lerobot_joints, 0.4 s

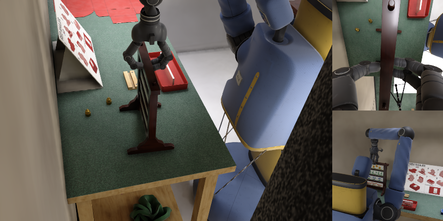R joints 155 5 -118 95 -66 63 -2, 604 116 291, 0 -1 -100, -100 2 0, 24, tips 0 -26 158, 15 21 159, -15 21 159. Torso joints 321. Base. Camera 830 1099 1010, -22 -71 -67, -97 24 6
{"j1.pos": 155.4, "j2.pos": 4.9, "j3.pos": -117.7, "j4.pos": 94.8, "j5.pos": -65.7, "j6.pos": 62.7, "j7.pos": -2.1, "grip.pos": 16, "thumb_x.pos": 0.0, "thumb_y.pos": -25.9, "thumb_z.pos": 158.3, "index_x.pos": 15.2, "index_y.pos": 20.8, "index_z.pos": 159.4, "middle_x.pos": -15.2, "middle_y.pos": 20.6, "middle_z.pos": 159.1, "t1.pos": 320.9, "forward.pos": 0.0, "left.pos": 0.0, "turn_left.pos": 0.0}

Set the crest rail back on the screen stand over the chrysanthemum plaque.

{"j1.pos": 155.1, "j2.pos": 5.1, "j3.pos": -117.6, "j4.pos": 95.1, "j5.pos": -65.6, "j6.pos": 62.3, "j7.pos": -1.9, "grip.pos": 6, "thumb_x.pos": 0.0, "thumb_y.pos": -13.1, "thumb_z.pos": 152.5, "index_x.pos": 15.2, "index_y.pos": 9.2, "index_z.pos": 153.9, "middle_x.pos": -15.2, "middle_y.pos": 10.0, "middle_z.pos": 153.8, "t1.pos": 320.9, "forward.pos": 0.0, "left.pos": 0.1, "turn_left.pos": 0.0}
